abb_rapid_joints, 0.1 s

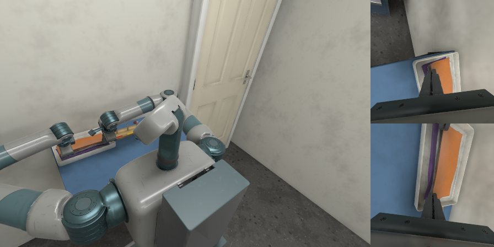R joints 93 15 -96 110 -119 87 7, 630 18 846, 50 0 -87, 87 1 50, 2. L joints 87 48 -89 124 58 -83 -12, 630 221 846, 50 1 -87, 87 1 50, 3. Torso joints 572. Base. Camera -258 259 1620, 59 -57 -57, -62 -77 14
T_ROB_R: MoveAbsJ [92.9,15.2,-95.9,110.1,-119.2,87.1,6.5], vmax, fine, tool0;
T_ROB_R: g_MoveTo 2.5;
T_ROB_L: MoveAbsJ [87.3,48.0,-89.1,123.7,58.3,-83.3,-12.2], vmax, fine, tool0;
T_ROB_L: g_MoveTo 2.9;
Set_torso [572.3];
Set_base [0.0,0.0,0.0];

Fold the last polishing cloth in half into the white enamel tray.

T_ROB_R: MoveAbsJ [93.0,15.2,-95.8,110.0,-119.0,87.1,6.4], vmax, fine, tool0;
T_ROB_R: g_MoveTo 18.5;
T_ROB_L: MoveAbsJ [87.3,48.1,-89.1,123.6,58.3,-83.2,-12.3], vmax, fine, tool0;
T_ROB_L: g_MoveTo 17.9;
Set_base [0.0,0.1,0.0];
